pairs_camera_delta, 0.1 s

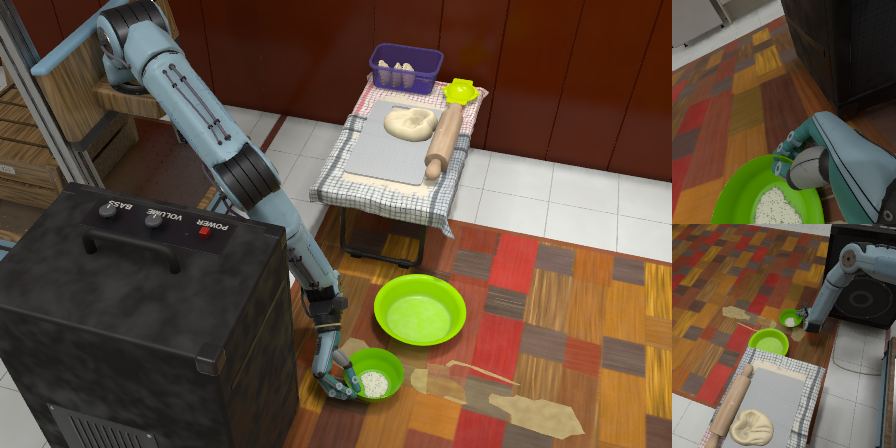R 36 364 1553, 66 75 6, -68 63 -38, 0, tips 15 40 124, 21 53 126, 4 53 125, -13 48 121, -28 50 110. Camera 1382, -1 -72 -69

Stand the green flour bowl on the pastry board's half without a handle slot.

position x=+0 y=-13 z=-10 thumb thumb_x=+2 thumb_y=+20 thumb_z=-8 index index_x=-1 index_y=-14 index_z=-6 middle middle_x=+0 middle_y=-4 middle_z=-2 ring ring_x=+1 ring_y=-2 ring_z=+0 little little_x=+0 little_y=+0 little_z=+0
